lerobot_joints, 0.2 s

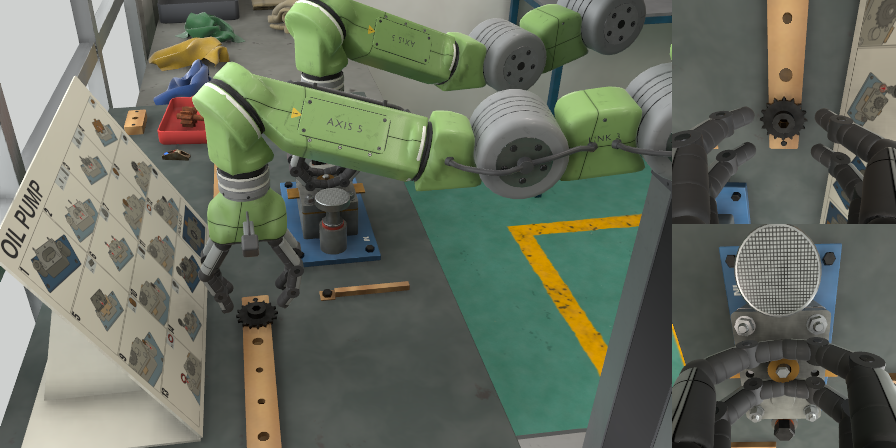R joints -14 -13 77 50 117 151 131, 492 -95 76, 0 0 -100, 100 1 0, 0, tips 18 -5 131, 18 4 131, -18 4 131, -18 -4 131. L joints -9 19 50 36 49 -133 -122, 608 119 52, 0 0 -100, 100 1 0, 53, tips 19 35 147, 18 -34 147, -18 -35 147, -18 35 147. Torso joints 817. Base. Camera 584 834 606, -10 -84 -54, -99 12 -2
{"right_j1.pos": -14.0, "right_j2.pos": -13.1, "right_j3.pos": 76.7, "right_j4.pos": 50.3, "right_j5.pos": 117.4, "right_j6.pos": 150.8, "right_j7.pos": 130.8, "right_grip.pos": 0, "right_thumb_x.pos": 18.0, "right_thumb_y.pos": -4.5, "right_thumb_z.pos": 130.6, "right_index_x.pos": 18.4, "right_index_y.pos": 3.5, "right_index_z.pos": 130.7, "right_middle_x.pos": -18.4, "right_middle_y.pos": 3.8, "right_middle_z.pos": 130.9, "right_ring_x.pos": -18.4, "right_ring_y.pos": -4.1, "right_ring_z.pos": 131.0, "left_j1.pos": -8.6, "left_j2.pos": 19.5, "left_j3.pos": 49.9, "left_j4.pos": 35.8, "left_j5.pos": 48.6, "left_j6.pos": -132.5, "left_j7.pos": -122.3, "left_grip.pos": 42, "left_thumb_x.pos": 18.6, "left_thumb_y.pos": 34.7, "left_thumb_z.pos": 147.0, "left_index_x.pos": 18.4, "left_index_y.pos": -34.5, "left_index_z.pos": 147.0, "left_middle_x.pos": -18.4, "left_middle_y.pos": -34.6, "left_middle_z.pos": 146.6, "left_ring_x.pos": -18.4, "left_ring_y.pos": 34.6, "left_ring_z.pos": 146.6, "t1.pos": 817.3, "forward.pos": 0.0, "left.pos": 0.0, "turn_left.pos": 0.0}

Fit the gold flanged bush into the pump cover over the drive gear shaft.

{"right_j1.pos": -14.2, "right_j2.pos": -12.7, "right_j3.pos": 76.4, "right_j4.pos": 50.0, "right_j5.pos": 117.9, "right_j6.pos": 150.3, "right_j7.pos": 131.5, "right_grip.pos": 0, "right_thumb_x.pos": 18.0, "right_thumb_y.pos": 3.0, "right_thumb_z.pos": 125.5, "right_index_x.pos": 18.4, "right_index_y.pos": -8.0, "right_index_z.pos": 122.6, "right_middle_x.pos": -18.4, "right_middle_y.pos": -7.1, "right_middle_z.pos": 122.9, "right_ring_x.pos": -18.4, "right_ring_y.pos": 7.0, "right_ring_z.pos": 123.0, "left_j1.pos": -8.5, "left_j2.pos": 19.7, "left_j3.pos": 49.7, "left_j4.pos": 35.7, "left_j5.pos": 48.6, "left_j6.pos": -132.4, "left_j7.pos": -122.4, "left_grip.pos": 42, "left_thumb_x.pos": 18.7, "left_thumb_y.pos": 34.7, "left_thumb_z.pos": 147.0, "left_index_x.pos": 18.4, "left_index_y.pos": -34.6, "left_index_z.pos": 147.0, "left_middle_x.pos": -18.4, "left_middle_y.pos": -34.7, "left_middle_z.pos": 146.6, "left_ring_x.pos": -18.4, "left_ring_y.pos": 34.8, "left_ring_z.pos": 146.6, "t1.pos": 817.4, "forward.pos": 0.1, "left.pos": 0.1, "turn_left.pos": 0.0}
